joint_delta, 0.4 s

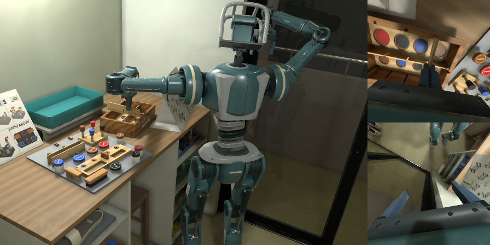R joints -7 132 43 106 -39 102 -139, 318 -268 472, 0 0 -100, 0 100 0, 110. L joints 78 83 -85 106 -97 83 -97, 394 447 133, 2 5 -100, -86 51 1, 4. Torso joints 491. Base. Camera -1299 623 869, 87 -26 -43, -25 -97 7

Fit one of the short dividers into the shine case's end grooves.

L488499494502486482506496 B500500500
